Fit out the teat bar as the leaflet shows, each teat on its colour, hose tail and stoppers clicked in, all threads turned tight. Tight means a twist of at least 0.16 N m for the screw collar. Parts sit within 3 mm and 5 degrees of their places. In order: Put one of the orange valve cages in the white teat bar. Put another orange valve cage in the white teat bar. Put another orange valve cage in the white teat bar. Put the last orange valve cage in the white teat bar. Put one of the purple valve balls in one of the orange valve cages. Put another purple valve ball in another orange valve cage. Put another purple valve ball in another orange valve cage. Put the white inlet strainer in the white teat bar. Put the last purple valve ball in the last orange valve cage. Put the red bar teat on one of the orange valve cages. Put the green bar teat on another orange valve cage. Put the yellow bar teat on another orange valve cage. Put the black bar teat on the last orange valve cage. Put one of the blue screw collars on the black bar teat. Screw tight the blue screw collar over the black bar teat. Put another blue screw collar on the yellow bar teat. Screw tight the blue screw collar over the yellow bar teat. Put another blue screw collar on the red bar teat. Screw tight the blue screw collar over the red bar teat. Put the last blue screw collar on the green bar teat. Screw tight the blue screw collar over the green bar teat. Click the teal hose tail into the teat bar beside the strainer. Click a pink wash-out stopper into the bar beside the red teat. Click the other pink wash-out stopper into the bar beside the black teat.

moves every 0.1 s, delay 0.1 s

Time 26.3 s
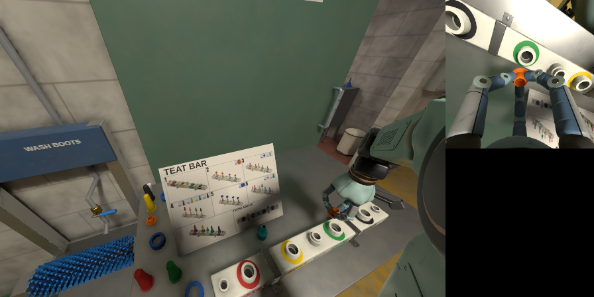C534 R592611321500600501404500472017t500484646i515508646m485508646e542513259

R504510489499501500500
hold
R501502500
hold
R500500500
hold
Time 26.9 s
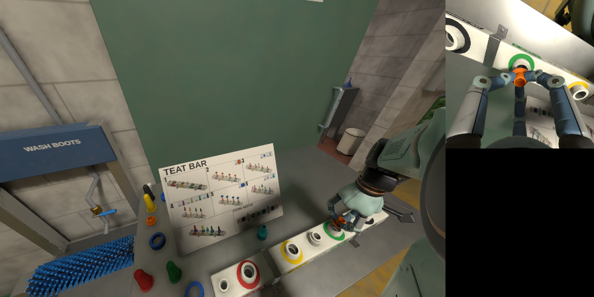C534 R593614318500600500404500473017t500484646i515508646m485508646e542513259

R499504499
R498508498
R498510498
R499510499
R500508500
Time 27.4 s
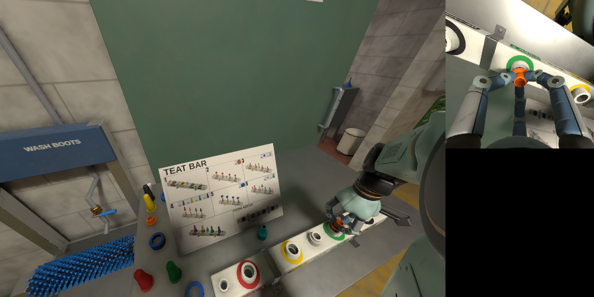C534 R593618317500600500404500473017t500484646i515508646m485508646e542513260

R500506501
R500504501
hold
hold
hold
Rt500504499i495497498m505497498
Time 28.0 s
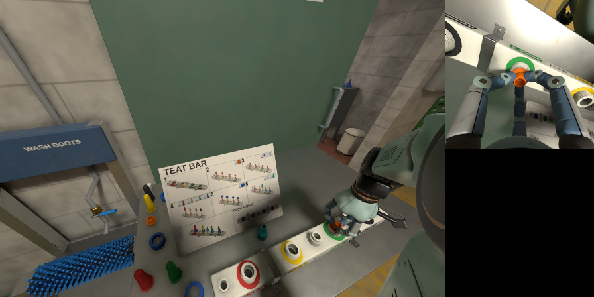C534 R593619317500600500404500473017t500484646i515508646m485508646e543513261

R500501500t500501500i499500500m501500500
Rt500498500i502501500m498501500
R500499500t500496500i503502500m497502500
R499493500t500490500i508505500m492505500
R497486501t500490500i508505500
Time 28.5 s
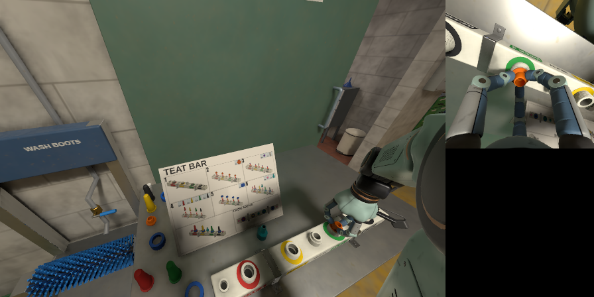C534 R593619317500600500404500473024t500480647i518510646m482510646e543513260

R487481506500502499500t500494500i505503500
R476480512500503500500
R463486517500505500500
R454492520500506500500
R450497519500506501500
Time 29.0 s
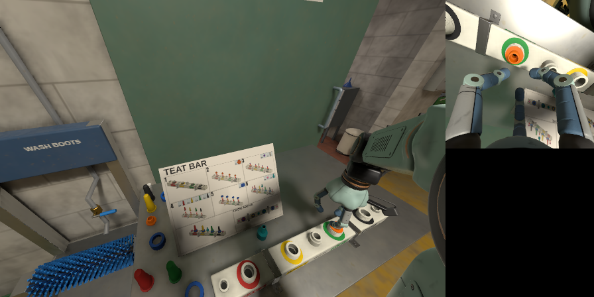C534 R580611323501600500402501479039t500472647i524514646m476514647e540512253

R449499517500506501500
R447499514500507501500
R447499511501507501500
R446498506501507501500
R446497502500507501500
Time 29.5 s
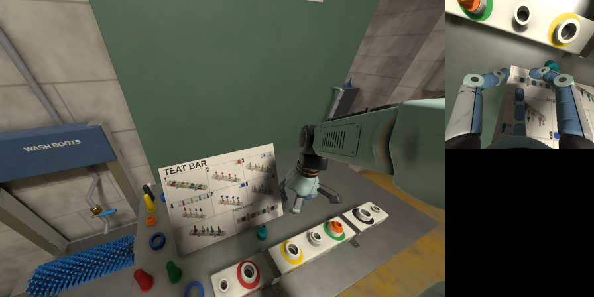C534 R552609330501600500400501491039t500472647i524514646m476514647e542512250

R446495497500506501500
R447494494500506501500
R447493490500507501500
R447493487500507502500
R448493485500506502500
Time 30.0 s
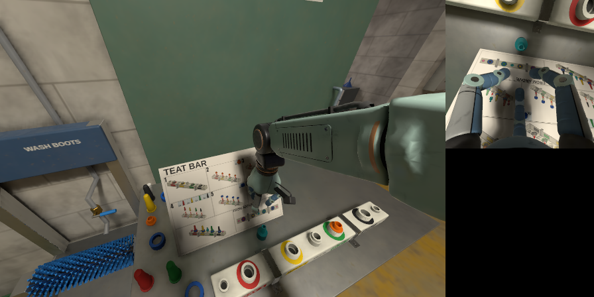C534 R523606327501600500400501503039t500472647i524514646m476514647e547511249

R448493483500506501500
R449493482500505501500
R449493480500505501500
R449494479499506501500
R449496480499506501500
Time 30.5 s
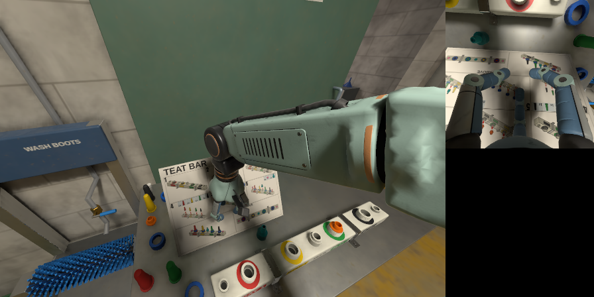C534 R495602317501600501401501514039t500472647i524514646m476514647e548512255

R449497481500505501500
R449498481500505501500
R448500483499507502500
R447502487499508501500
R446505493500509501500
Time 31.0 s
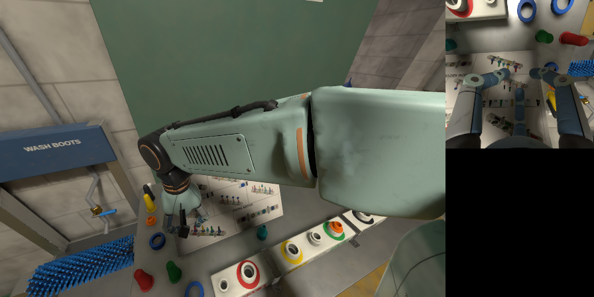C534 R465600306501600500404501527039t500472647i524514646m476514647e537514264

R447509500500511501500
R450514511500513501500
R455519522500514501500
R462523531500516501500
R469527537500516501500
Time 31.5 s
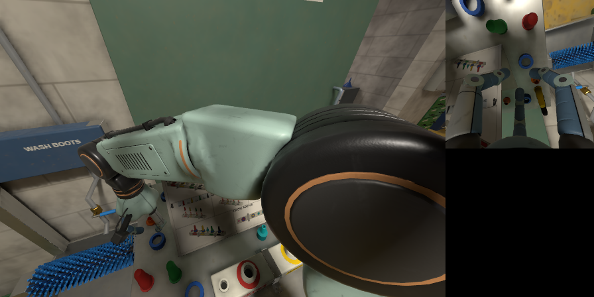C534 R440608313501600500413501549039t500472647i524514646m476514647e515524275

R475530541500516501500
R481531540500514501500
R486531535501512501500
R491529526501508501500
R496524515501505501500
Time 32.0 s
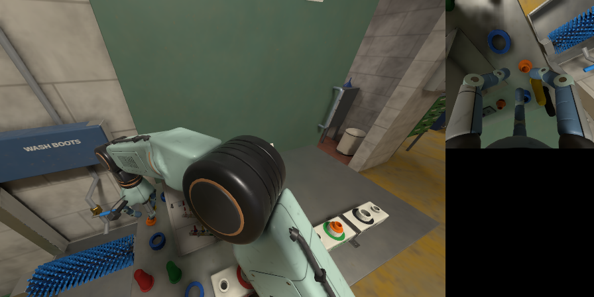C534 R430622330501600500426501568039t500472647i524514646m476514647e501538286

R499516507
R500508503
R500503501500500500500
hold
hold
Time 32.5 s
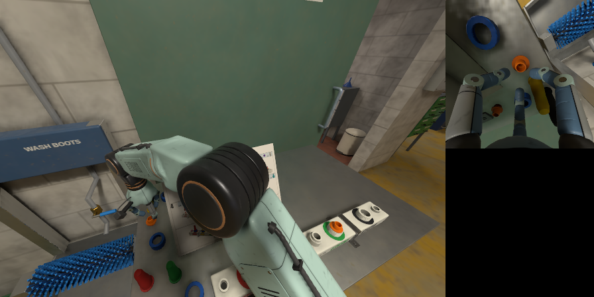C534 R429628333500600500428500570039t500472647i524514646m476514647e499540288

R498499496
R497499492
R497500492
R498500494
hold
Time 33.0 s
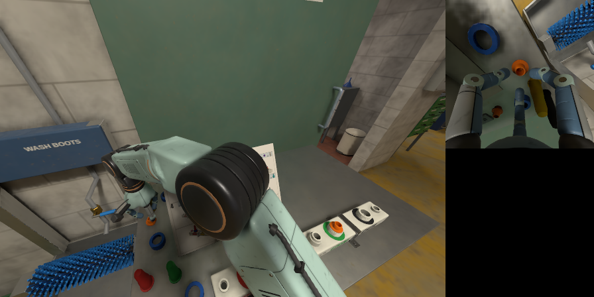C534 R428628330500600500428500570039t500472647i524514646m476514647e499539287

hold
hold
R499506499t500505500i496498500m504498500
R499512499
R500515500t500505500i496498500m504497500
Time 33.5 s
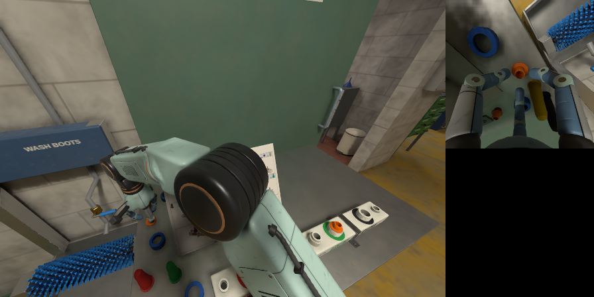C534 R428631329500600500428500570033t500476647i521512646m478513647e498540287

R500513500t500505500i496498500m504497500
R500510500t500505500i496498500m504497500
R500507500t500505500i496498500m505498500
Rt500505500i496497500m505498500
R500501500t500505500i496497500m505498500
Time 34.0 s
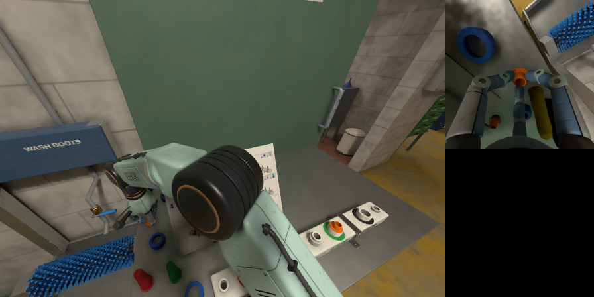C534 R428635330500600500428500570021t500483647i516510647m484509647e498541288

Rt500502499i498498499m503498499
Rt500505497i493496496m507496496
R500499500t500508495i489494494m511493493
R500490499t500509496i489494494
R501480497t500508496
R504471488m510495495
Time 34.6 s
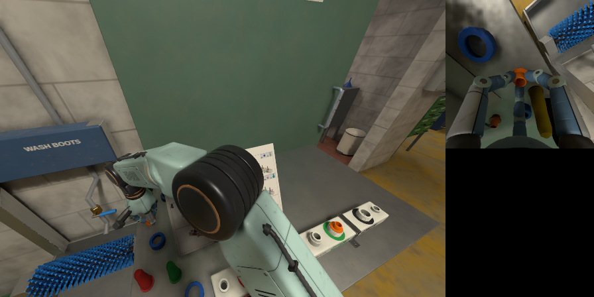C534 R428631329500600500428500570018t500484646i515509646m485508646e499540287

R508465477500499500500
R513467467500498500500
R518472461500498500500
R524478460500498500500
R530481461
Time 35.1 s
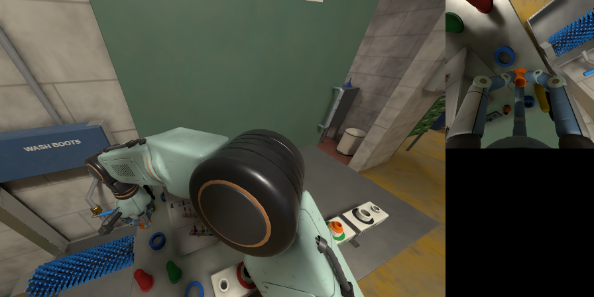C534 R435616314499600501427499568018t500484646i515509646m485508646e512526276

R537484466
R543487473499500499500
R547491480
R550494484
R552496487
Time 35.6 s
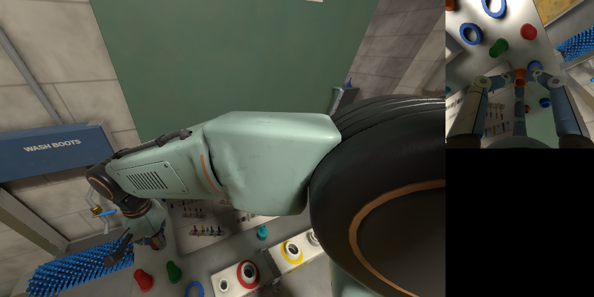C534 R460609298499600501426499567018t500484646i515509646m485508646e535515265

R552498488499501499500
R551499489
R552500489500501499500
R553500488500501499500
R552499488
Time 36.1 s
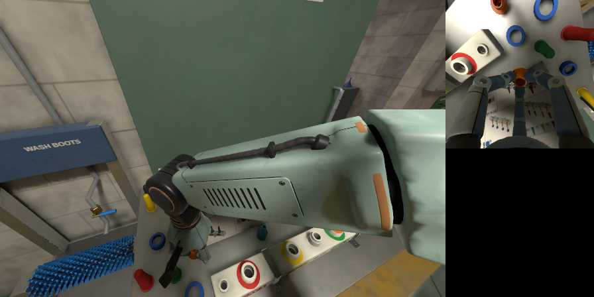C534 R485609293499600501427499568018t500484646i515509646m485508646e557512251

R552499489499502499500
R551501489
R544505490500501499500
R534508492
R520510496
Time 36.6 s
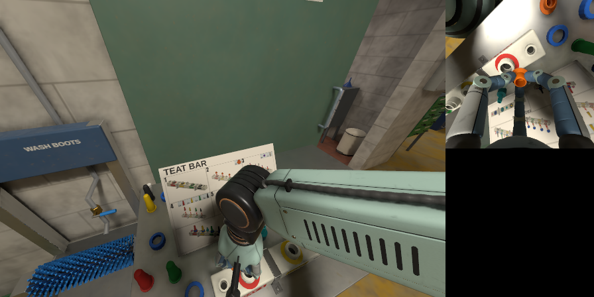C534 R511610287499600500428499570018t500484646i515509646m485508646e571514231

R510511499
R504507500
hold
hold
hold
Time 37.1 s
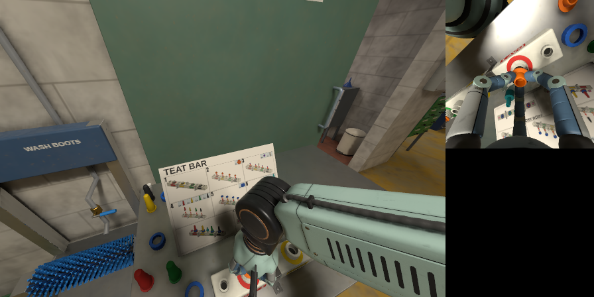C534 R515613286500600500428500570018t500484646i515509646m485508646e571514230

R501504501
R502508502
R501510502
R500510501
R500508500
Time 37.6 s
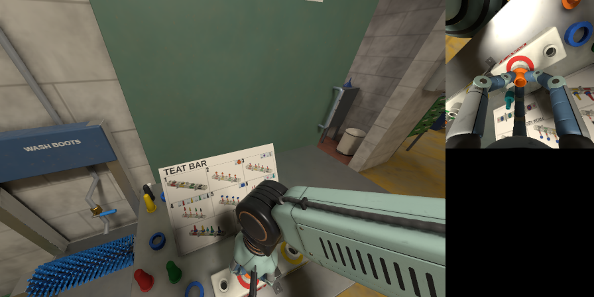C534 R516617287500600500428500570018t500484646i515509646m485508646e569514231

R500506500
R500504500
hold
hold
hold
Rt500504499i495497498m506498498
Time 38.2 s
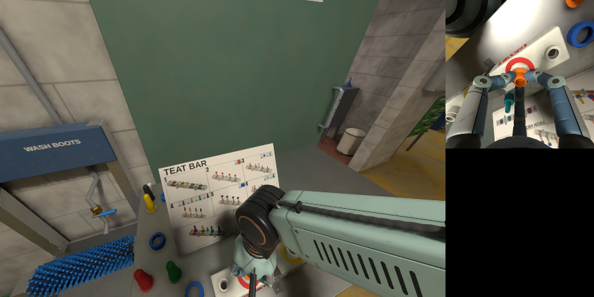C534 R516619287500600500428500570018t500484646i515509646m485508646e568513232

R500501500t500501500i499500500m501500500
Rt500498500i502501500m498501500
R500499500t500496500i503502500m496502500
R500493500t500489500i508505500m492505500
R499486499i508504500
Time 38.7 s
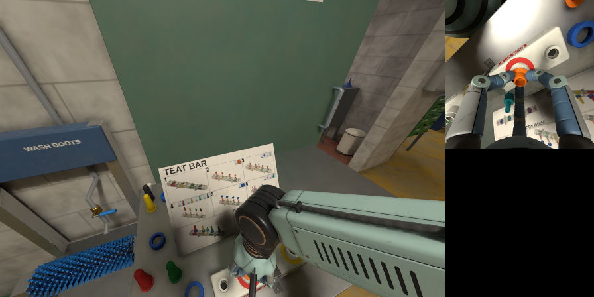C534 R516617287500600500428500570032t500476647i521513646m479512647e569513231

R494480495i505502500
R486478489
R475488480
R466502472
R463512469
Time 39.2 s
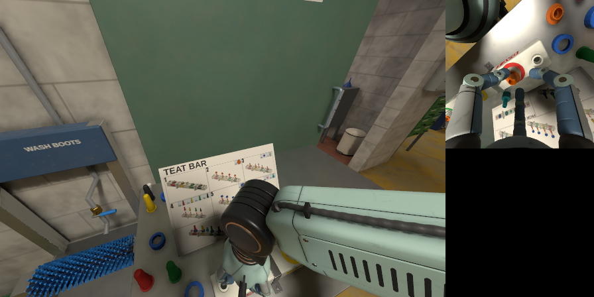C534 R506611278501600501428500570040t500472647i524514646m476514647e576515240

R463517469
R463521470499500501500
R465524471
R471524475
R478521481
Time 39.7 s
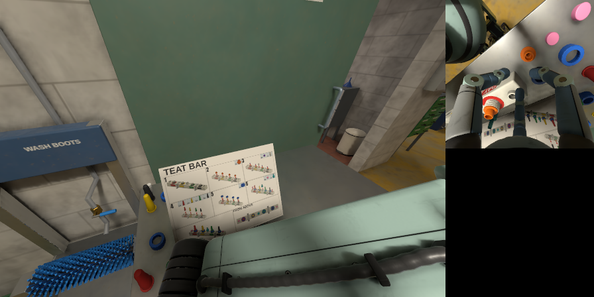C534 R487623262501600501428500570040t500472647i524514646m476514647e561513257

R486517488
R492513494
R497507498
hold
hold
